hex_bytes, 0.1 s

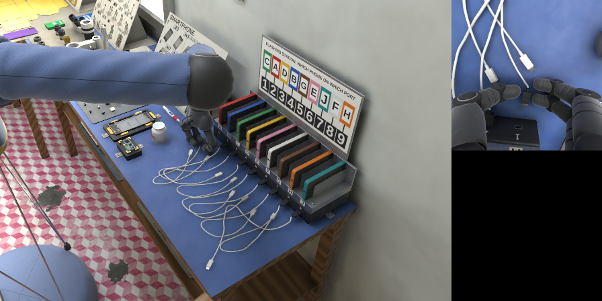R -73 998 1158, 2 100 2, -64 0 76, 20, tips 0 -22 158, 15 20 160, -15 21 160. Base. Camera 1001, 1 66 75, 100 -1 0

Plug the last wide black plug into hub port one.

800800800800800800E1E80082C8048007DE7FF8007E1800800800800
